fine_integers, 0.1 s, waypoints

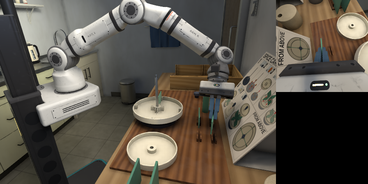R 303 -628 102, -58 -23 -78, -37 93 0, 3. Base. Camera -226 -860 428, 60 71 -38, 74 -67 -8
30281,-62770,10205,4703,-24263,1659,296,0,0,0

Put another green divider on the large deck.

30277,-61678,11559,3404,-24431,1190,0,49,0,-2
